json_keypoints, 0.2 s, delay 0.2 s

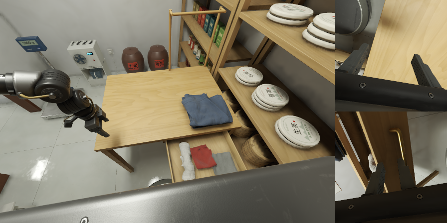R 84 -262 763, 83 0 -56, -56 0 -83, 25. L 457 249 960, 3 -14 -99, 99 17 0, 81. Base. Head -9 54. Camera 122 -11 1503, 58 -9 -81, -15 -99 0
{"right": {"points": [-15.5, -262.5, 829.7, 96.5, -262.0, 781.1, 71.5, -262.1, 744.1]}, "left": {"points": [454.1, 265.6, 1078.5, 506.8, 257.4, 959.8, 407.6, 240.3, 959.7]}, "base": [0.0, 0.0, 0.000], "head": [-0.149, 0.949]}

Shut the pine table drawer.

{"right": {"points": [-17.7, -262.7, 800.0, 94.8, -262.3, 752.6, 70.3, -262.6, 715.4]}, "left": {"points": [454.1, 265.7, 1078.5, 506.7, 257.4, 959.8, 407.6, 240.4, 959.6]}, "head": [-0.151, 0.949]}
